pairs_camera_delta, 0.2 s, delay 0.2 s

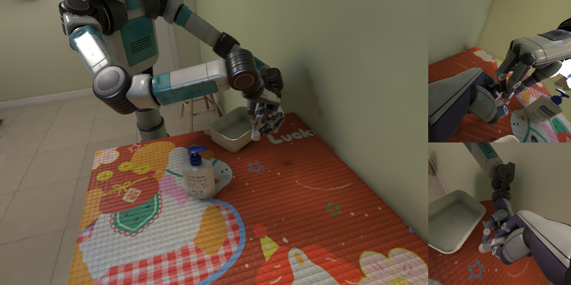R 139 -71 718, 3 79 62, 75 -43 51, 12, tips 15 34 122, 23 61 123, 6 61 123, -8 29 69, -16 31 60. L 145 -47 743, -70 70 -15, -64 -51 57, 21, tips 16 -29 122, 24 -65 123, 5 -65 122, -8 -29 64, -17 -31 56. Camera 1319, -6 -77 -64

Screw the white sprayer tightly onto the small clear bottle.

R: position x=+0 y=+0 z=+0 rotation rx=+1.5 ry=+35.7 rz=+28.1 grip=-11 thumb thumb_x=+3 thumb_y=+20 thumb_z=-9 index index_x=-1 index_y=-10 index_z=-3 middle middle_x=-1 middle_y=-10 middle_z=-5 ring ring_x=+0 ring_y=-1 ring_z=-4 little little_x=+0 little_y=+0 little_z=-2 | L: position x=+0 y=+0 z=+0 grip=-15 thumb thumb_x=+3 thumb_y=-27 thumb_z=-11 index index_x=-2 index_y=+15 index_z=-4 middle middle_x=+0 middle_y=+13 middle_z=-5 ring ring_x=+0 ring_y=+0 ring_z=-1 little little_x=+1 little_y=+0 little_z=+1
